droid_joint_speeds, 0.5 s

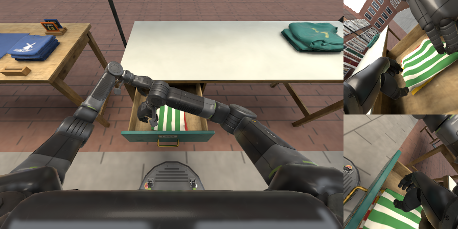R joints 61 7 -72 96 55 -79 -10, 390 108 761, 7 -21 -97, 6 98 -21, 38, tips 15 20 124, 21 74 125, 4 74 125, -13 74 122, -27 76 110. L joints 51 25 -34 68 86 -78 -74, 562 129 758, 9 -21 -97, -1 98 -21, 50, tips 15 -14 124, 21 -79 125, 4 -80 125, -12 -80 122, -27 -82 109. Torso joints 223. Base. Head 0 54. Camera 118 1 1292, 50 0 -87, 0 -100 0

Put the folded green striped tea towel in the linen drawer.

[-0.06, -0.11, -0.12, -0.25, -0.07, 0.10, -0.14, 0.60, 0.000, 0.000, 0.000, 0.000, 0.000, 0.000, 0.000, 0.000, 0.000, 0.000, 0.000, 0.000, 0.000, 0.000, 0.000, -0.03, -0.11, -0.03, -0.21, -0.02, 0.07, -0.21, 0.48, 0.000, 0.000, 0.000, 0.000, 0.000, 0.000, 0.000, 0.000, 0.000, 0.000, 0.000, 0.000, 0.000, 0.000, 0.000, 0.000, 0.000, 0.000, 0.000, 0.00, 0.00]
